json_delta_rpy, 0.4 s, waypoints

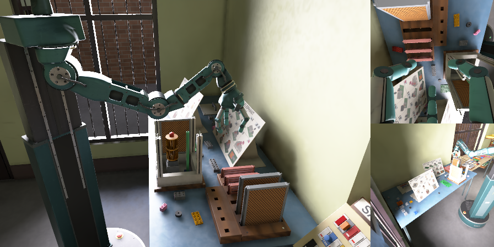R 483 439 1090, 1 -2 -100, -97 -25 -1, 76, tips 0 -46 152, 40 23 153, -40 23 152. Base. Camera 936 -384 1565, -57 69 -44, 77 64 -1

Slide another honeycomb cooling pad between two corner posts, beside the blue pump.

{"arm": {"position": {"x": -0.9, "y": 0.2, "z": 0.3}, "rotation": {"roll": 0.0, "pitch": -0.1, "yaw": 0.0}, "grip": 0.52, "thumb": {"thumb_x": 0.0, "thumb_y": -0.7, "thumb_z": 0.0}, "index": {"index_x": 0.5, "index_y": -0.3, "index_z": 0.0}, "middle": {"middle_x": -0.8, "middle_y": 0.7, "middle_z": -0.2}}, "base": {"forward": 91.6, "left": -0.8, "turn_left": -1.0}}
